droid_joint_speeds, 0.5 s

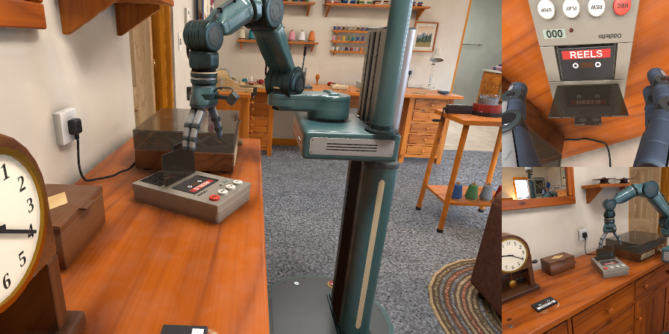R joints -2 -53 29 86 0 65 -8, 406 305 1012, -1 -1 -100, 45 89 -1, 106, tips 0 -63 122, 10 62 123, -10 63 123. Torso joints 697. Camera 296 1136 1237, 0 -94 -33, -100 -1 4

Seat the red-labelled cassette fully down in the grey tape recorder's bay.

done
